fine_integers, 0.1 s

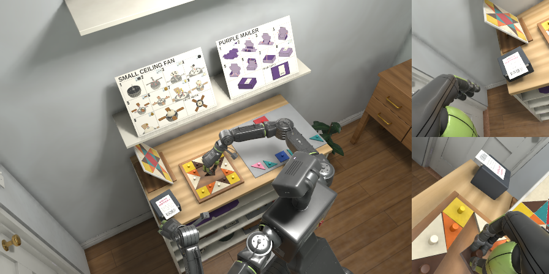R 519 -9 900, -1 -1 -100, 25 97 -1, 6, tips 15 37 125, 24 58 126, 6 58 125, -10 42 59, -21 41 53. L 310 400 1123, -1 -1 -100, -100 0 1, 96, tips 15 12 123, 21 -106 124, 4 -106 125, -13 -107 122, -28 -104 102. Base. Camera -173 638 2400, 46 -41 -79, -72 -70 -5
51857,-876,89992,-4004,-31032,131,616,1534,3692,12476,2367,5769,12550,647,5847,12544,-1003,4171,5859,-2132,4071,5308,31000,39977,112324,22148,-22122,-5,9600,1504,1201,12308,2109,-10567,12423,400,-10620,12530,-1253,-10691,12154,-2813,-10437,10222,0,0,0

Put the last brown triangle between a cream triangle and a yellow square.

52468,3169,89655,-819,-31345,116,0,1531,4454,12262,2333,5564,12482,621,5461,12416,-1028,4209,5913,-2117,4070,5347,30993,39947,112347,22152,-22133,6,9600,1504,1200,12308,2109,-10566,12424,400,-10619,12530,-1253,-10691,12154,-2813,-10436,10223,-7,-6,2
